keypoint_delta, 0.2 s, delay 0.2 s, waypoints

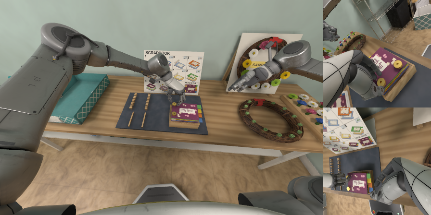R 347 334 428, -84 35 -43, 5 82 57, 5, tips 16 35 135, 17 66 135, 7 47 80, -11 44 71. L 76 456 451, -1 100 0, -93 -1 38, 27, tips 15 -29 134, 25 -72 136, 7 -72 135, -11 -45 65. Base. Head -3 48. Camera 570, 0 75 67, 100 0 0

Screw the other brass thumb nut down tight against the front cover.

R500500501500497496500505501t500500500i501501500m500500499r500500500 L501500498500500458504500542t500500500i500500500m500500500r500501505 B500500500 E501499
